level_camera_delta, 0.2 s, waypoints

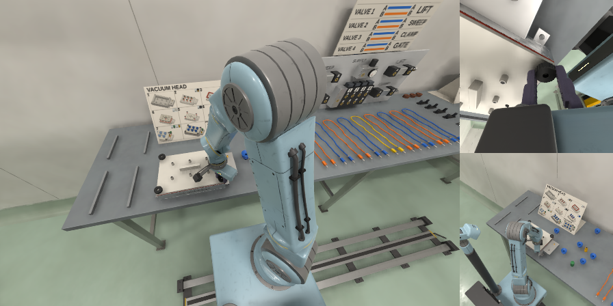R -46 547 353, 0 100 0, 81 0 -58, 28. Base. Camera 624, 0 75 66, 100 0 0

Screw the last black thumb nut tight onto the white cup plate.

R505500505500553500490 B500501500
